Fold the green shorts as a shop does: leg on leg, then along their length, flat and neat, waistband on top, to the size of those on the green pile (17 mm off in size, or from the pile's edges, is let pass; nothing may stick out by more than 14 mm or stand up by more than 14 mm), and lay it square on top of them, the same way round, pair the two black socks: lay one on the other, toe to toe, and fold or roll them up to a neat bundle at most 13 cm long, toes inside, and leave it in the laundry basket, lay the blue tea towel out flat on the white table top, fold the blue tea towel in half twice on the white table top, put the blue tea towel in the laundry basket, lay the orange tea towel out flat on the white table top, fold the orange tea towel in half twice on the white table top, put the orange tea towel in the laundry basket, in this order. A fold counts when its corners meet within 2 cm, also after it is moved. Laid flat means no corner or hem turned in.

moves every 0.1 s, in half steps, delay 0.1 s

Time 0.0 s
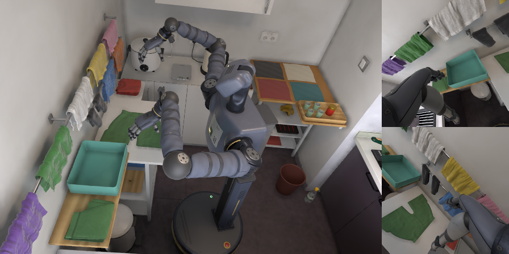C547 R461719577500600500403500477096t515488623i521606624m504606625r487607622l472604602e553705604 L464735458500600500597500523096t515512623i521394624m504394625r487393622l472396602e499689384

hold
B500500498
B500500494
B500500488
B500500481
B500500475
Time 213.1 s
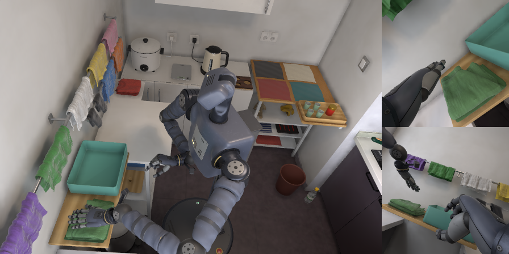C547 R471799448426554460441419500032t515514624i515579625m507543574r490540566l479539560e486789540 L419795378483598503598517486030t555396574i527357597m504346602r482355598l460378586e516733328

L514480456500498494500l499499498e520476487
L510490472499498496500
hold
L501500498l500499499
hold
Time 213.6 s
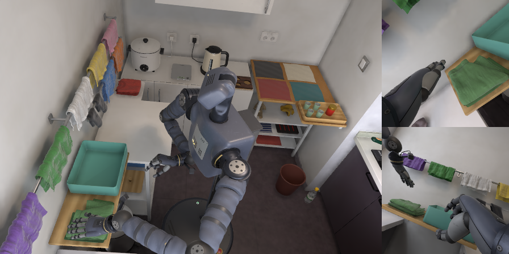C547 R471799448426554460441419500032t515514624i515579625m507543574r490540566l479539560e486788540 L422791368488599502599512488030t555396574i527357597m504346602r482355598l460378586e520727325

R500500500
L497502503l500499498
L495506511501500504500
L490514520500502506500
L486522527501502511500l500499499
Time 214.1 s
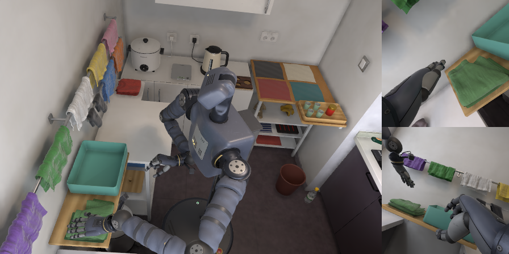C547 R471799448426554460441419500032t515514624i515579625m507543574r490540566l479539560e487788540 L422791369487599502598514488030t555396574i527357597m504346602r482355598l460378586e520728325

L481528530503502513500
L483532531502502515500l500498498
L484532529502502515500l500498498
L486534527502502515500
L486536527502502515500
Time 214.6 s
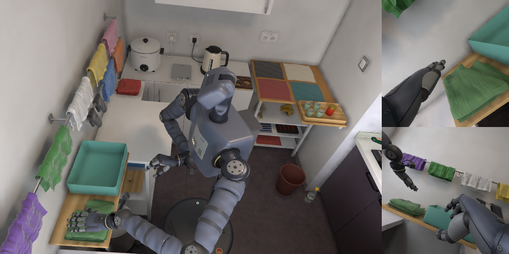C547 R471799448426554460441419500032t515514624i515579625m507543574r490540566l479539560e487788540 L417798377476597504596525486030t555396574i527357597m504346602r482355598l460376585e518738328

L489538526502502515500
L490538522502502515500l500501500
L492538521502502515500
L492540521500502515500l500501501
L495542519501502513500e507550521
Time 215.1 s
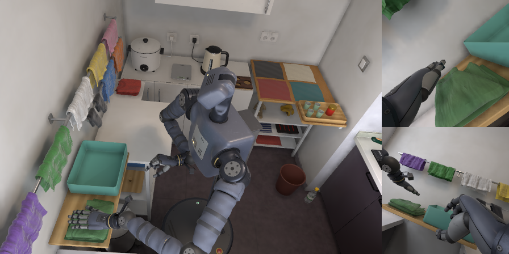C547 R471799448426554460441419500032t515514624i515579625m507543574r490540566l479539560e486788540 L413808383463593507591538485030t555396574i527357597m504346602r482355598l460377584e519752333

L495542519502502509500e506548522
L495542517502500507500e508550525
L496544513500500506500e509546527
L498544506500500506500e510540524
L499538502e509532521
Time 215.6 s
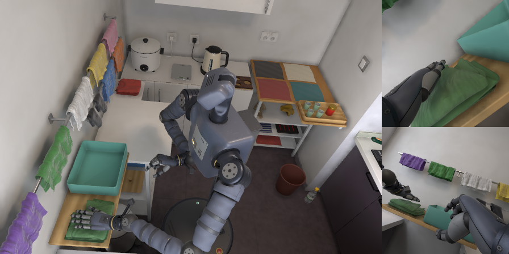C547 R471799448426554460441419500032t515514624i515579625m507543574r490540566l479539560e486789540 L412818388456589508588545485030t555396574i527357597m504346602r482355598l460377585e520766340

L502528501
L500516500
L500508500
hold
hold
